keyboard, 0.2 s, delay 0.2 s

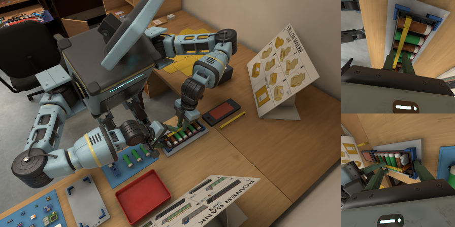R -40 746 493, 56 74 38, -61 68 -41, 82. L 22 754 555, -21 97 -13, 57 1 -82, 22. Base. Camera 802, -3 77 64, 100 4 0

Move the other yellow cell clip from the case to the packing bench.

R> x2
